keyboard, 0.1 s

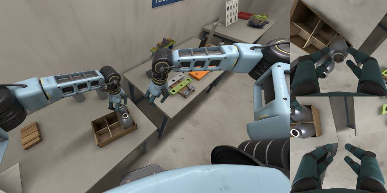R 55 431 312, -1 100 1, 87 0 49, 28, tips 19 -22 131, 19 22 131, -19 23 131, -19 -22 131. L -142 515 333, 0 100 0, 36 0 93, 41, tips 19 28 131, 19 -29 131, -19 -29 131, -19 28 131. Base. Camera 674, 0 79 61, 100 0 0

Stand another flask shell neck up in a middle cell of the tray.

L> r11 x1
